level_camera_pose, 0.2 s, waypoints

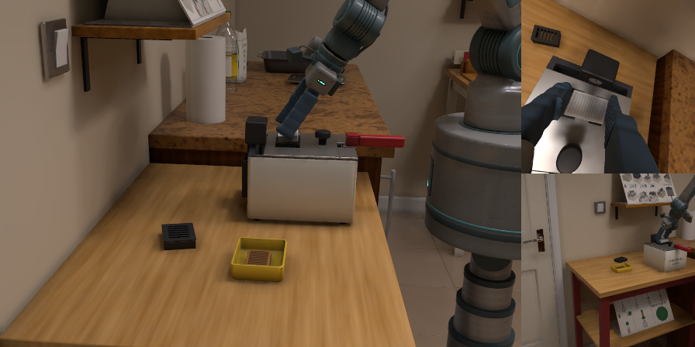R 56 292 1255, -53 83 16, 5 -16 99, 57. Camera 473, 1 31 95, 100 -2 0
R514573564447583516505484599057

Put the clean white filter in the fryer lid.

R514573564447583516505484599048
